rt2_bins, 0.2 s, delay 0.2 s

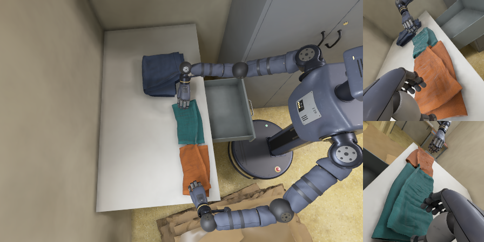R 646 -228 865, 7 13 -99, 13 98 14, 57, tips 14 11 125, 21 82 126, 4 82 125, -13 84 122, -28 86 109. L 635 300 868, 7 -13 -99, -15 98 -14, 57, tips 15 -11 125, 21 -83 126, 4 -82 126, -13 -83 121, -28 -85 110. Base. Camera 703 299 2025, -1 -33 -94, -99 10 -2

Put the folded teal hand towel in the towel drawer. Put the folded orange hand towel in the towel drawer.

0 128 128 127 128 128 128 104 128 128 128 128 128 128 128 128 128 128 128 128 128 128 128 128 128 127 128 128 128 104 128 128 128 128 128 128 128 128 128 128 128 128 128 128 128 128 128 128
